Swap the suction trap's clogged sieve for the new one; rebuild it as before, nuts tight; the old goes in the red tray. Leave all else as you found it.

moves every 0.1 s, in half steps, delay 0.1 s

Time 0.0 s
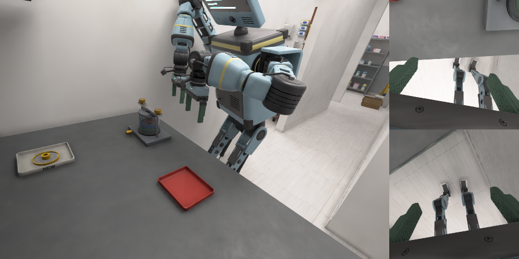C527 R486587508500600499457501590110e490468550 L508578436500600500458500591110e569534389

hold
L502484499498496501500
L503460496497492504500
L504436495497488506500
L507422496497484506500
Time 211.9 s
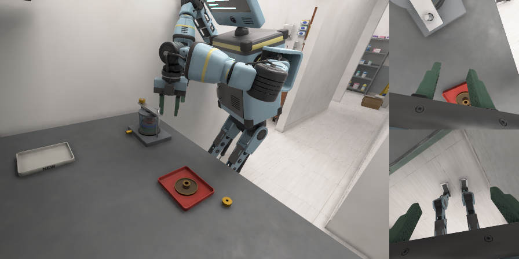C527 R487587512500600499459501591110e493468555 L487575417500600500599500510042e563529393

L563534422500438500500e580506476
L565534422499438498500
L565534422499440498500
L564538423500442500500
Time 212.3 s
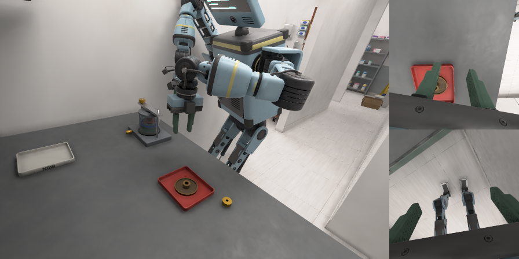C527 R487587512500600499459501591110e493468555 L499582401500600500587500549042e576531389

L563536422500444500500
L563534422500446500500
L564534423500448500500
L565534422500452500500
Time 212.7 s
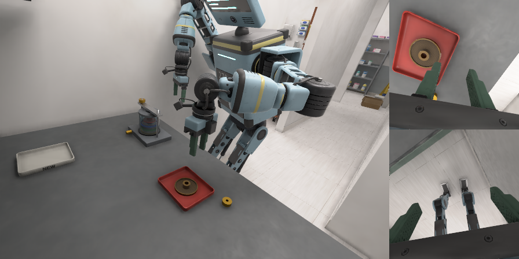C527 R487587512500600499459501591110e493468555 L513590384500600500558500582042e591533388

L564534423500456500500
L562534424500460500500
L557532429500466500500
L551528439497474499500
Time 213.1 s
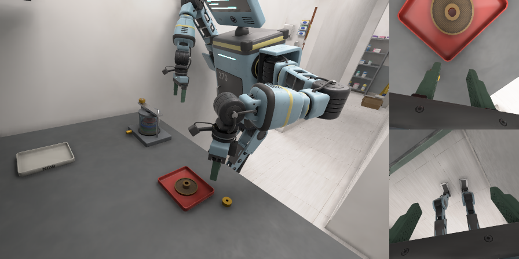C527 R487587512500600499459501591110e493468555 L528597367500600501526499596042e602533388

L539520454497482499500
L521512475
L504504491500498500500
L500500500
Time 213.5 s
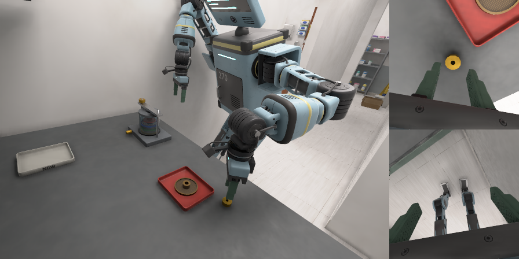C527 R487587512500600499459501591110e493468555 L536602357500600500512500599042e606534389

hold
L500504500500498500500
L502526499500490500500
L502548499500484500500e493504499
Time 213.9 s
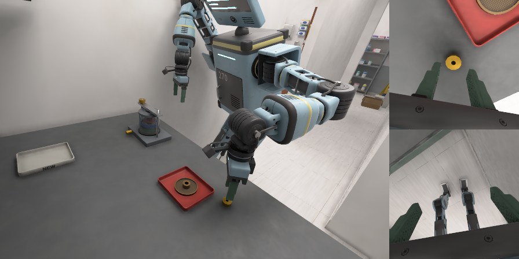C527 R487587512500600499459501591110e493468555 L536602357500600500511500599042e605534389

L502550499500488500500
L500538500500496500460
L501522502500500500460
L500506500500500500466
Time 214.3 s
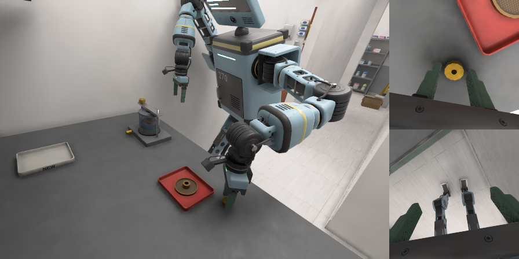C527 R487587512500600499459501591110e493468555 L537612357500600500503500600034e604535389

hold
L500496500
L497474504
L492448511498496501500
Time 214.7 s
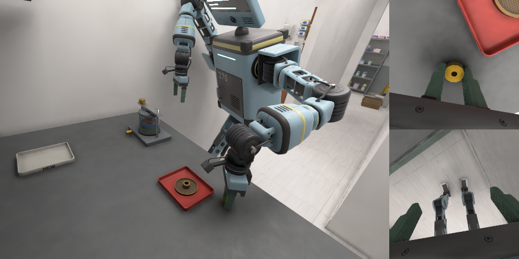C527 R487587512500600499459501591110e493468555 L536611357500600500503500600027e604535389

L476438531498484501500
L459442551500474500500
L446450565502462499500
L440456570502452499500
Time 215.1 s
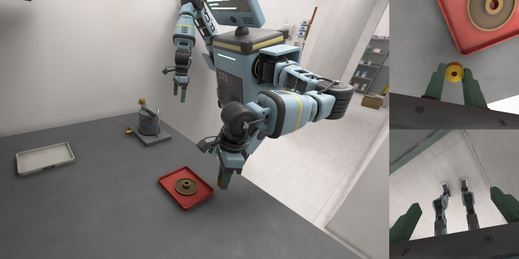C527 R487587512500600499459501591110e493468555 L529598367500600500483500599027e602533388

L439458573500444500500
L440458575501438502500e458490497
L438456576501434502500
L440456575500430500500
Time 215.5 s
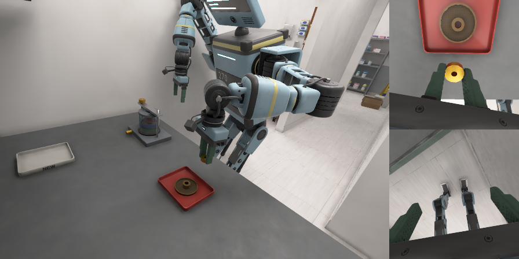C527 R487587512500600499459501591110e493468555 L515588383500600500442500581027e592532388

L439458573500426500500
L437458574501426502500
L438458576501426502500
L440458575500426500500e428484513
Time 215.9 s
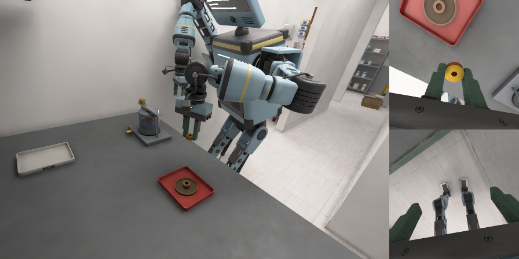C527 R487587512500600499459501591110e493468555 L503580398500600500410500544027e582531388

L439458573500426500500e428480518
L439456573501428502500
L440458575501432502500
L440460575500434500500
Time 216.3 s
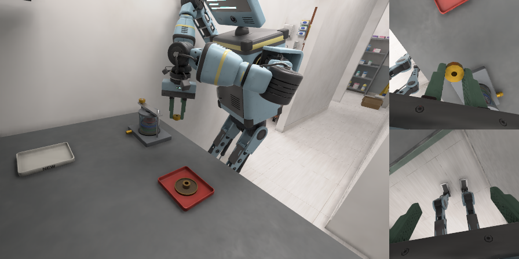C527 R487587512500600499459501591110e493468554 L488570416500600500401500485027e561527394

L440456575500440500500
L443458571501448502500e428474540
L448468564501458502500e439474539
L457480555500468500500
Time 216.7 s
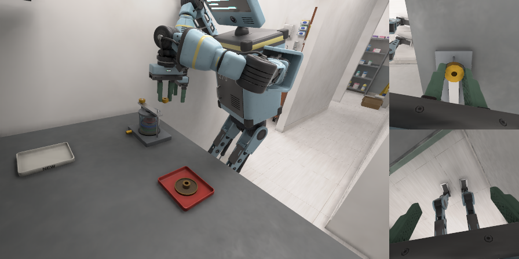C527 R487587512500600499459501591110e493468554 L477562430500600500413500451027e548523400

L470506536500480500500
L482528521501490502500
L493524508501494502500
L499508503
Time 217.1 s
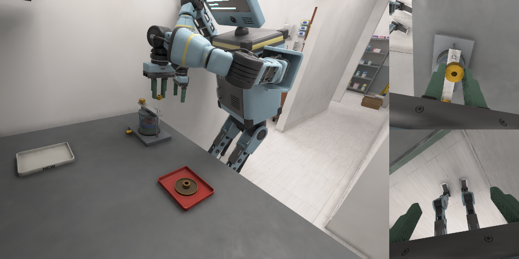C527 R487587512500600499459501591110e493468555 L471564437500600500421500439027e540523406

hold
L500500500
L500504500
L499520498499500498500
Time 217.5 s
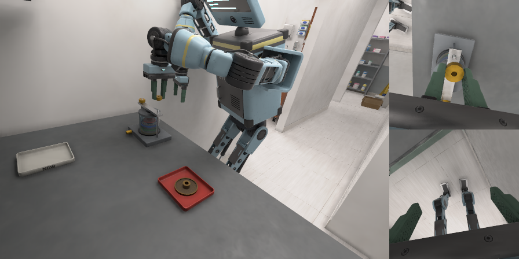C527 R487587512500600499459501591110e493468555 L471564438499600500421500439027e540523406

L499536498
L500540500
L500536500
L500526500
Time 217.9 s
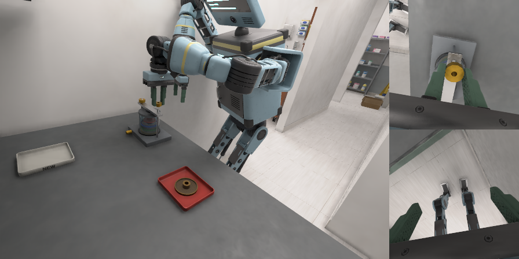C527 R487587512500600499459501591110e493468555 L470572437500600500421500439027e540527406

L500518500
L500510500
hold
hold
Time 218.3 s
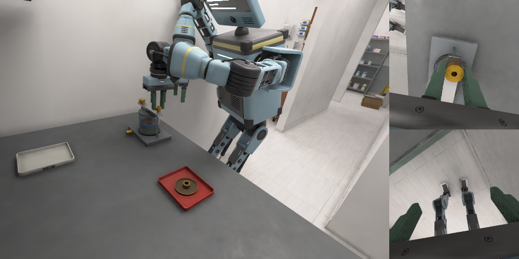C527 R487587512500600499459501591110e493468555 L470575437500600500421500438027e540529406

L500508500
L500514500
L500514500
L500508500500508500500
L502508499500548500500e502496499
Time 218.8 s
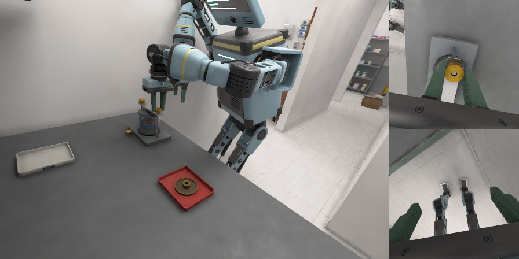C527 R487587512500600499459501591110e493468555 L470577437500600500421500439027e540530406

L502508499500592500500
L500508500499610498500
L499508498499614498500
L499508498500616500500e502498499
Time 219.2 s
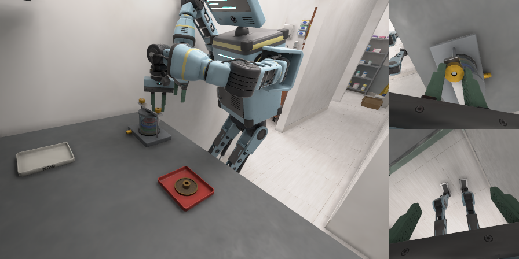C527 R487587512500600499459501591110e493468554 L470577438500600500401500490027e541529406

L499508498500616500500e502496499
L499508498499614498500
L499508498499614498500
L499508498499614498500
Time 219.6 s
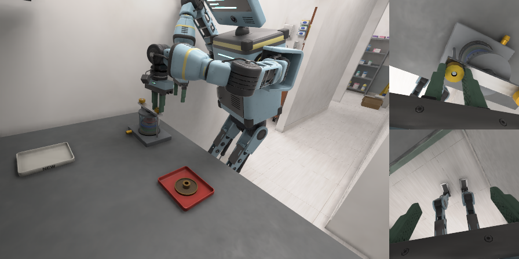C527 R488587512500600499459501591110e493468554 L471577437500600500428500569027e541529406

L499508498499614498500e500498500
L499506498499614498500e500494500
L497506499499616498500
L498506501499616498500
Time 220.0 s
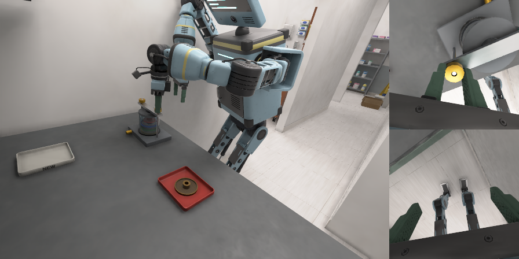C527 R488587512500600499459501591110e493468554 L471577437500600500505500600027e541529405

L498506501499614498500
L498506501499614498500e500496500
L498506501500616500500
L498506501500614500500
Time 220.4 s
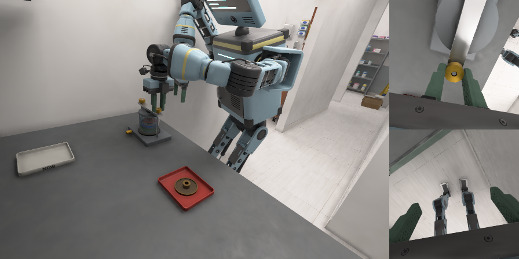C527 R488587512500600499459501591110e493468554 L471577437500600500585500552027e541529405

L498506501499614498500
L500506500499616498500e500498500
L500506500500614500500
L501506502500614500500
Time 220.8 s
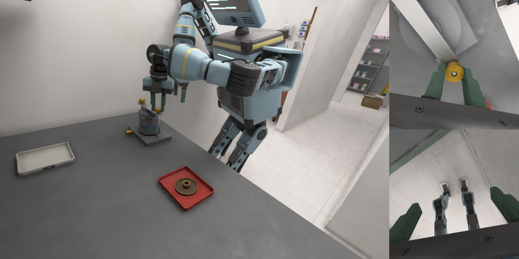C527 R487587512500600499459501591110e493468555 L470577437500600500598500479027e541529405

L501506502499614498500e500498500
L501506502499616498500
L500506500499614498500
L500506500499614498500e500500500
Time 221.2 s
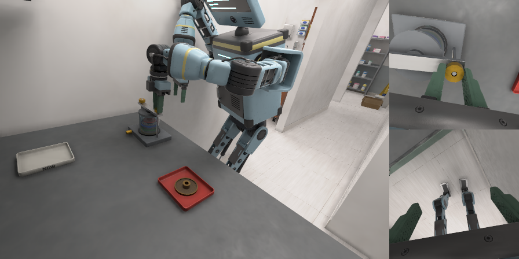C527 R487587512500600499459501591110e493468555 L470578437500600500548500412027e541528405

L500506500499606498500
L502506499499568498500
hold
hold
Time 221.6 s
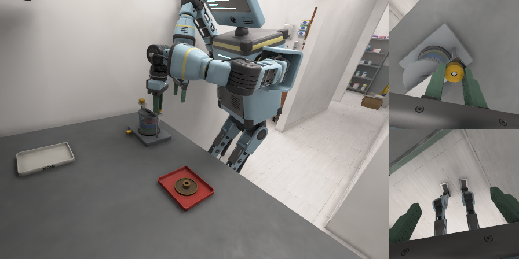C527 R487587512500600499459501591110e493468555 L470578437500600500479500402027e541528405

hold
L502506499499502498510
L502506499499502498508
hold
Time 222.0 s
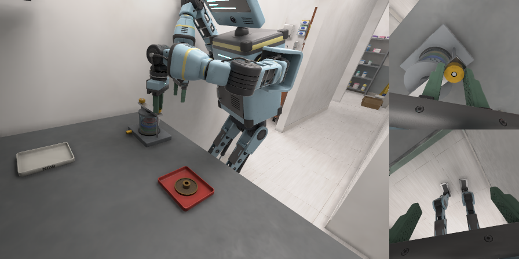C527 R487587512500600499459501591110e493468555 L471578437500600500477500403037e541528405

L500500500498500501500
L498500501498474501511
L498500501500426500500e501496502
L498500501501394502500
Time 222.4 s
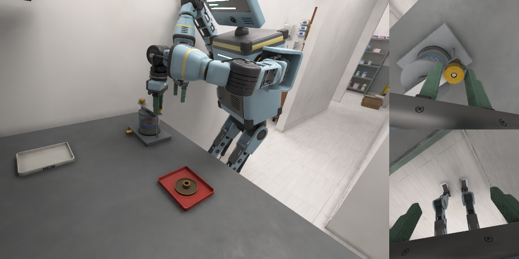C527 R487587512500600499459501591110e493468555 L470578437500600499493499400043e541529405

L500498500501386502500
L502502499500384500500e500502500
L500500500500382500500
L498500501500384500500
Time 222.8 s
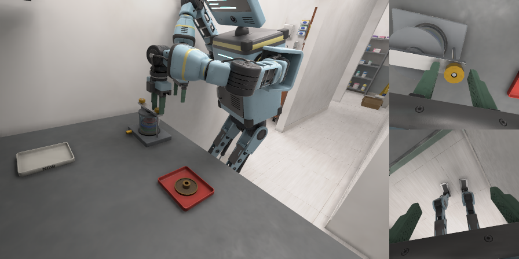C527 R487587512500600499459501591110e493468554 L470578437500600500572500430046e541529406

L500500500500384500500e500498500
L500498500500384500500
L500498500500384500500
L500500500500382500500e500498500
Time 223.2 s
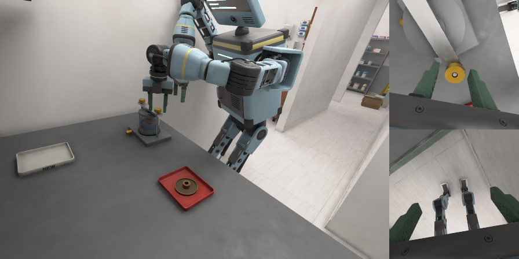C527 R487587512500600499459501591110e493468554 L470578437500600500599500511046e541529406

L500500500498384501500
L500500500498384501500
L501500502501382502500e499500498
L500500500501384502500
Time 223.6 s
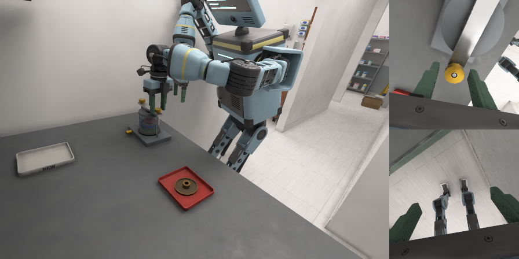C527 R487587512500600499459501591110e493468554 L470578437500600499554500584046e540529406

L500500500500384500500
L500498500500384500500e501498502
L500500500500384500500
L500498500501384502500
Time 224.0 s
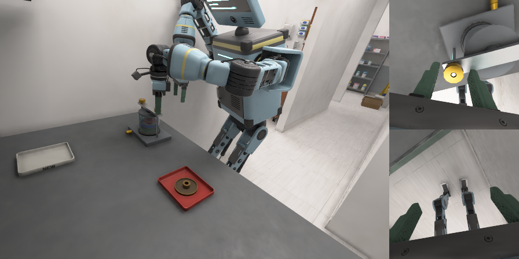C527 R487587512500600499459501591110e493468555 L470577437500600500459500591046e540529406

L500502500501384502500e501502497
L500500500500394500500
L500500500500410500500
L500498500500440500460
